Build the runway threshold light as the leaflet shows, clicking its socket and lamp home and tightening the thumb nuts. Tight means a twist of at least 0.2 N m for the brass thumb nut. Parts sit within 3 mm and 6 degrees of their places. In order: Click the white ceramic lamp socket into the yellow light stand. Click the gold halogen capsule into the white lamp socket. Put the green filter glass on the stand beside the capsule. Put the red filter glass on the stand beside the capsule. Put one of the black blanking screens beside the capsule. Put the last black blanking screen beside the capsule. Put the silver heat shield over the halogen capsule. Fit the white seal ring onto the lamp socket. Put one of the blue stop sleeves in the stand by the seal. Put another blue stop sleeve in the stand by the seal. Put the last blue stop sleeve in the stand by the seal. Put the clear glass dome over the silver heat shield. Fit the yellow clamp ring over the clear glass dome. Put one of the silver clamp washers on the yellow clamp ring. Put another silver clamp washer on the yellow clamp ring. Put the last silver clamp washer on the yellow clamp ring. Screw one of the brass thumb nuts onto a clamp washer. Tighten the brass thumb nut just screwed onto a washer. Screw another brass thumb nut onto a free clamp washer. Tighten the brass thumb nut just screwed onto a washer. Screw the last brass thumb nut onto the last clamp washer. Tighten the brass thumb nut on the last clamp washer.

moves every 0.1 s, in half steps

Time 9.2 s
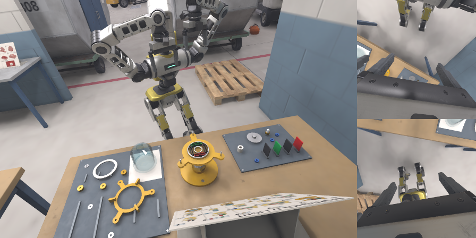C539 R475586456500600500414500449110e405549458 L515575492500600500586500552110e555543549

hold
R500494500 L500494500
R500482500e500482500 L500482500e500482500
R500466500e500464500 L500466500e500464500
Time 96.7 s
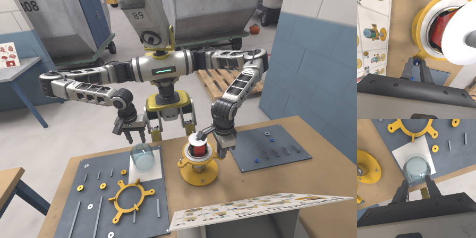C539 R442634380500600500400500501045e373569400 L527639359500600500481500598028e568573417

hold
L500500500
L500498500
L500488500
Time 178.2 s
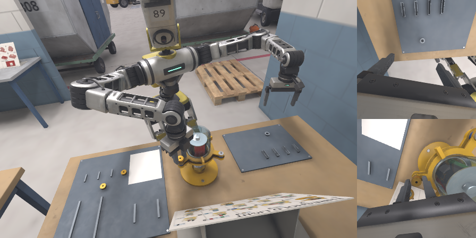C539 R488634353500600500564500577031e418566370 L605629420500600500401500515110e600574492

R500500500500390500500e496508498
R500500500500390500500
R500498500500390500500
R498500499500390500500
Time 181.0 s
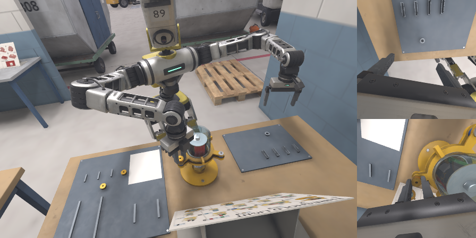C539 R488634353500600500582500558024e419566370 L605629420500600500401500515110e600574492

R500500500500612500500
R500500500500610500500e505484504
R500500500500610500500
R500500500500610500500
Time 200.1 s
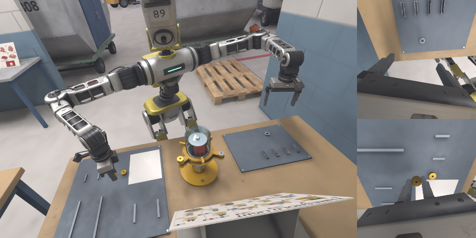C539 R420651352500600500459500591025e367588400 L605629420500600500401500515110e600574492

R571458504500466500500
R571458504501464498500
R570458506500464500500
R570456506500466500500
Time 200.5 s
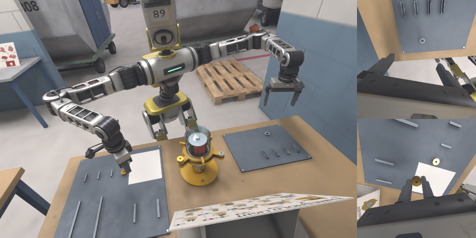C539 R436642353500600500436499577025e374583391 L605629420500600500401500515110e600574492

R571456504501466498500
R571458504501464498500
R570458506500464500500
R570458506500466500500
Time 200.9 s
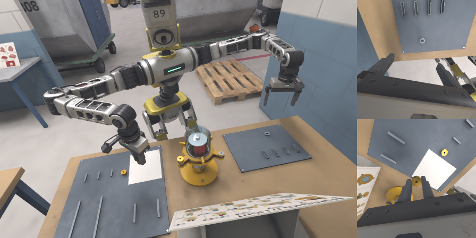C539 R451632354500600500418500557025e385577382 L605629420500600500401500515110e600574492

R571458504500466500500
R571458504500466500500e559464472
R570458506501466498500
R570456506499464497500
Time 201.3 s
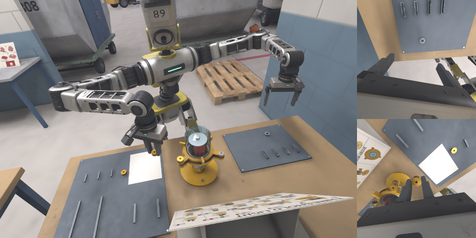C539 R467623355500600501406500533025e398569375 L605629420500600500401500515110e600574492

R569458503500464500500
R569458503500466500500
R570458506500466500500
R570456506500464500500
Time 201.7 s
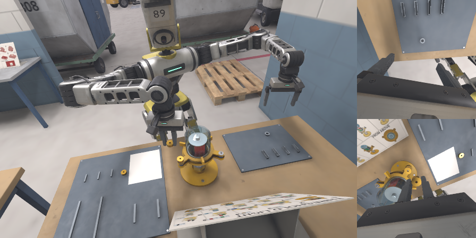C539 R482613356500600501400500507025e412564372 L605629420500600500401500515110e600574492

R570458506500464500500e568474496
R571460504498466499500e568474501
R571462504499466497500e569480503
R570470506501464498500
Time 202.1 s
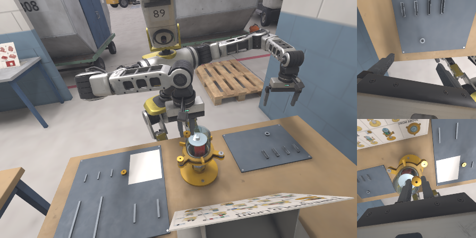C539 R498604357500600500402500479025e428559371 L605629420500600500401500515110e600574492

R568482505500464500500
R568504505500466500500
R571522504500466500500
R571538504498466499500
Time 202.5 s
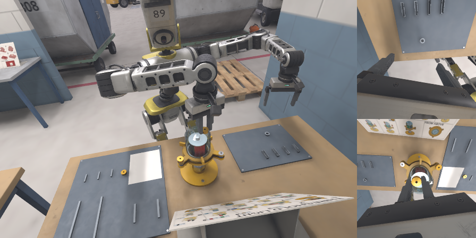C539 R513604358499600501411500454025e444560372 L605629420500600500401500515110e600574492

R566550504498466499500
R553564505500472500500
R540572503501480498500
R523560502499488497500
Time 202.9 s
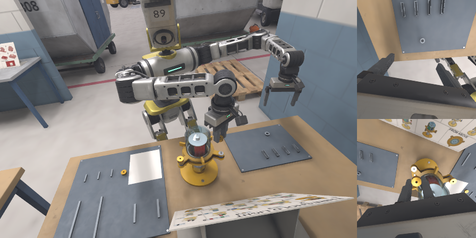C539 R526618359500600501423500436025e455567373 L605629420500600500401500515110e600574492

R511540501
R504520500500498500500
hold
hold
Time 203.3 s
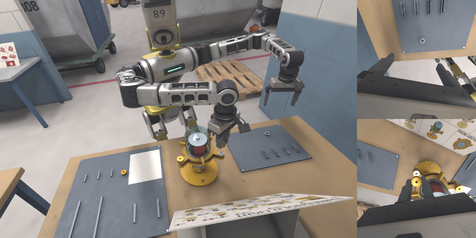C539 R527623359500600500425500434025e456570373 L605629420500600500401500515110e600574492

hold
hold
R499514502
R499530502
R499536502
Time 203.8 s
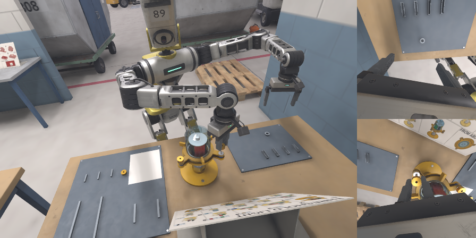C539 R527628360500600500425500434025e456572372 L605629420500600500401500515110e600574492

R499532502498500499500
R500526500
R500522500500508500500e500502500
R500514500500544500500
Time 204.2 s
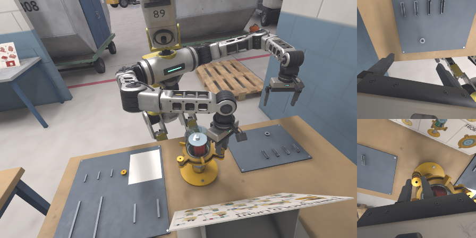C539 R527633360500600500420500439025e456574372 L605629420500600500401500515110e600574492

R500504500500584500500
R500502500500602500500
R500502500500604500500
R500502500500606500500
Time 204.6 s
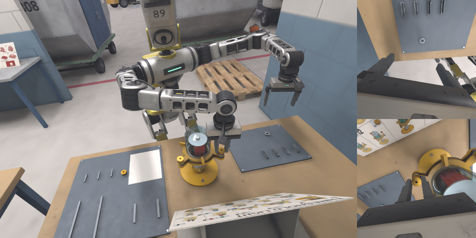C539 R527633360500600500401500511025e456573372 L605629420500600500401500515110e600574492

R500502500500606500500
R500502500500606500500e500486504
R500502500500606500500
R500502500500604500500
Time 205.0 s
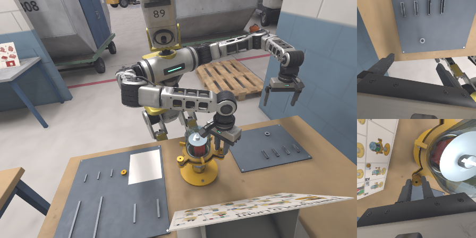C539 R527633360500600500439500579025e457570373 L605629420500600500401500515110e600574492

R500502500500604500500
R500502500500606500500
R500502500500606500500
R500502500500606500500e502484505
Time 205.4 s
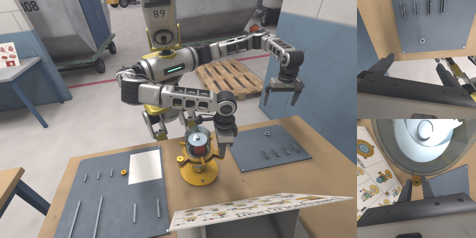C539 R527633360500600500514500599025e457569374 L605629420500600500401500515110e600574492

R500502500500606500500
R500502500500604500500
R500502500500604500500
R500502500500606500500
